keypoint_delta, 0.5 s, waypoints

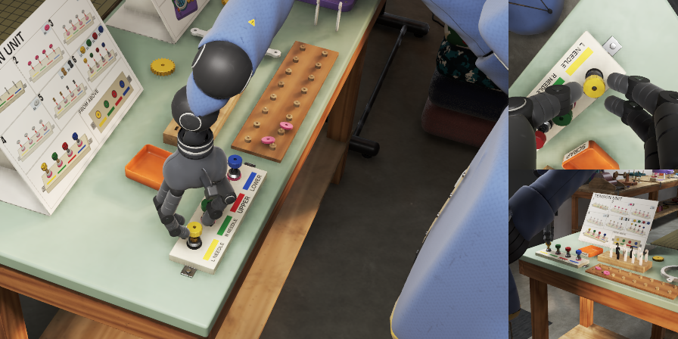R -42 1128 1040, 1 100 0, -94 1 -35, 27, tips 0 -24 175, 15 25 177, -15 25 177. Base. Camera 2071, 4 69 72, 100 -6 0

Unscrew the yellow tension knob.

R501511500506501502490500496t500494502i500502501m500502501 B500500500
